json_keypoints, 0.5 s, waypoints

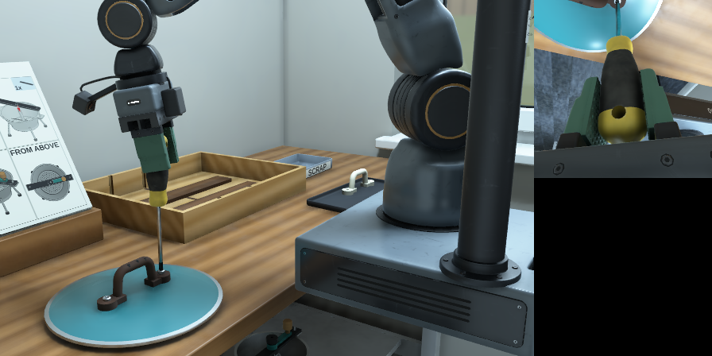R 354 271 202, -14 -8 -99, 48 -88 0, 32. Base. Camera -207 797 368, 56 -79 -25, -81 -58 -1
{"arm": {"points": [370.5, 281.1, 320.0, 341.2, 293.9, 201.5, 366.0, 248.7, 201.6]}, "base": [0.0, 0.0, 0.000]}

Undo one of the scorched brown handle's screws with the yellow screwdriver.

{"arm": {"points": [354.9, 291.1, 316.5, 337.0, 269.1, 198.1, 378.8, 269.9, 199.0]}, "base": [0.1, 0.0, 0.000]}
